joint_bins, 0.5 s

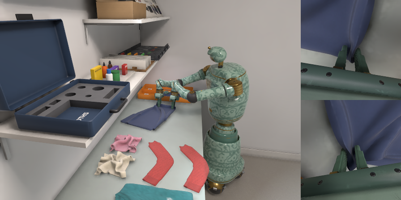R joints 71 24 -49 81 104 -124 -63, 596 -152 816, 3 15 -99, 53 84 14, 20. L joints 88 -6 -86 79 108 -118 90, 483 -85 817, 10 8 -99, -54 -84 -12, 19. Torso joints 220. Base. Camera 930 1606 1606, -13 -92 -38, -99 14 0

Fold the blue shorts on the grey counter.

122 129 136 132 120 140 118 22 132 125 122 127 130 122 134 22 128 128 128 128
